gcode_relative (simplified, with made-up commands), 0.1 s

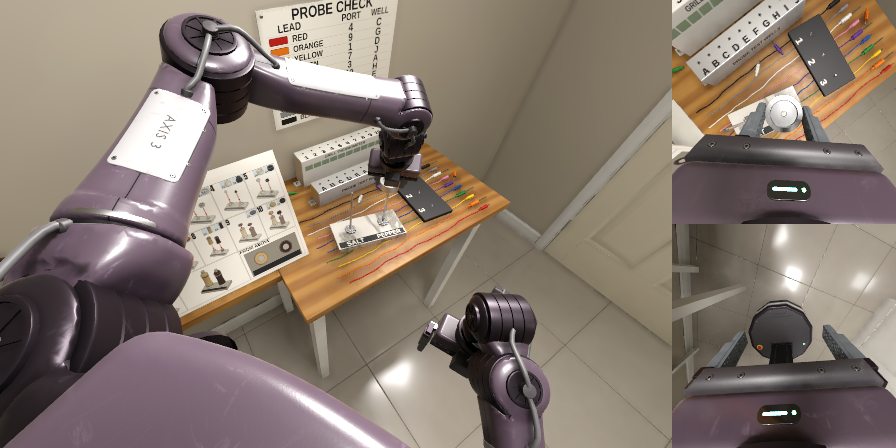R 371 -57 90, 0 0 -100, 0 -100 0, 110. L 660 232 196, 42 17 -89, 37 -93 0, 50. Base. Head 33 49. Camera 121 44 677, 54 36 -76, 55 -84 0

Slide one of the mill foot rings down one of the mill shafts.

T2 G91 G1 X1.9 Y0.7 Z-0.1 A0.0 B0.0 C0.0 S42.4
